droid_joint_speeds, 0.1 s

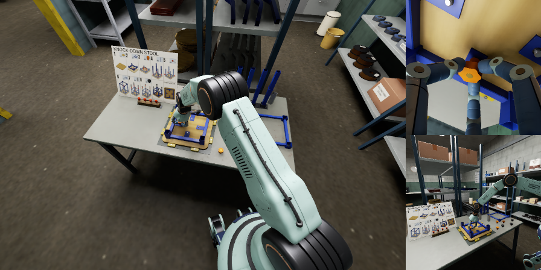R joints -15 56 73 7 26 -142, 631 206 53, 26 16 -95, -86 50 -15, 21, tips 0 -20 144, 12 8 144, -18 11 145. Torso joints 267. Base. Camera 42 195 783, 54 -12 -84, -21 -98 0

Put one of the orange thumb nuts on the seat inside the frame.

[-0.07, -0.02, 0.06, -0.42, -0.08, 0.92, 0.95, 0.000, -0.014, 0.009, 0.014, 0.010, 0.014, -0.009, 0.005, 0.014, 0.000, 0.000, 0.000, 0.00]
